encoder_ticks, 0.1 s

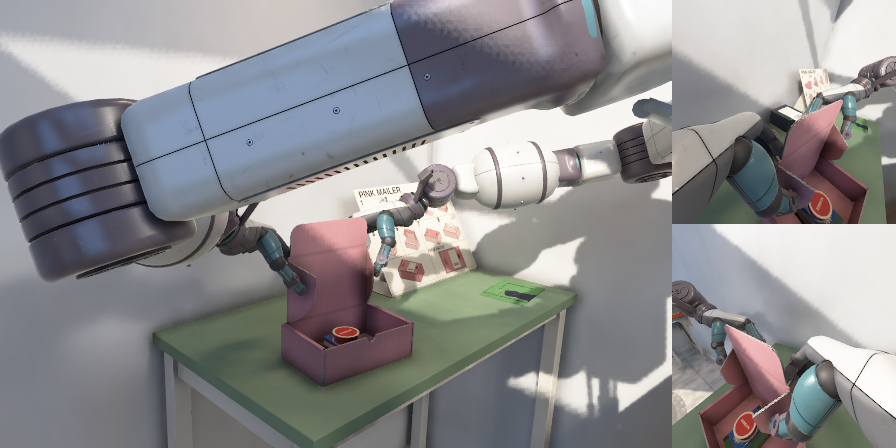R joints 62 54 -74 100 93 -32 21, 642 -108 958, -23 60 -77, 93 36 0, 44, tips 20 19 153, 30 83 155, 6 85 155. L joints 69 44 -80 88 113 -40 -3, 662 44 955, -38 -52 -76, -80 60 -1, 46, tips 20 -19 153, 30 -85 155, 6 -85 155. Torso joints 565. Base. Camera -67 669 1267, 69 -69 -21, -70 -71 3
2750,2666,1205,3188,3105,1689,2292,44,20,19,153,30,83,155,6,85,155,2831,2550,1138,3053,3333,1598,2011,46,20,-19,153,30,-85,155,6,-85,155,565,0,0,2048

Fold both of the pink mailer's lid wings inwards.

2747,2682,1180,3224,2968,1766,2495,38,22,21,153,30,77,155,6,80,155,2832,2571,1110,3092,3301,1689,2116,40,22,-21,153,30,-80,155,6,-79,155,565,0,0,2048
